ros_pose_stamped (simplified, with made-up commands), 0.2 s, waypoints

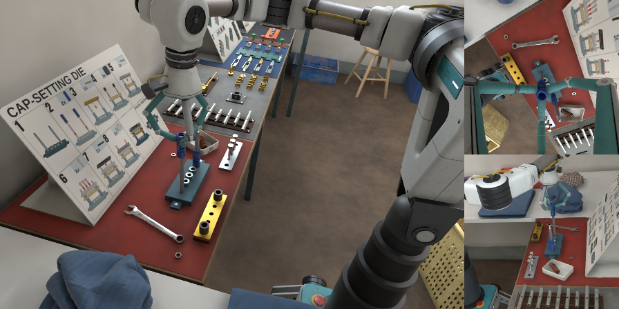R 536 16 153, 0 1 -100, 57 -82 -1, 17, tips 0 -15 167, 14 8 167, -13 7 167. Base. Camera 313 575 597, 15 -79 -60, -96 -25 9
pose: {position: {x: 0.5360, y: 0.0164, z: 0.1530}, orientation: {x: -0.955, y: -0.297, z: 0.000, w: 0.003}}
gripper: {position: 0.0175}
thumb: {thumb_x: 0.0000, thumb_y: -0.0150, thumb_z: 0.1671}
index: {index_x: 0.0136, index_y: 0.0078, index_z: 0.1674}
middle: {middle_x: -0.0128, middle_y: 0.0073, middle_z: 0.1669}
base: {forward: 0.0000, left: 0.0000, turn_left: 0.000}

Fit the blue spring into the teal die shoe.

pose: {position: {x: 0.5362, y: 0.0162, z: 0.1236}, orientation: {x: -0.955, y: -0.296, z: -0.001, w: 0.003}}
gripper: {position: 0.0028}
thumb: {thumb_x: 0.0000, thumb_y: -0.0110, thumb_z: 0.1653}
index: {index_x: 0.0079, index_y: 0.0052, index_z: 0.1645}
middle: {middle_x: -0.0080, middle_y: 0.0046, middle_z: 0.1644}
base: {forward: -0.0001, left: 0.0002, turn_left: 0.000}
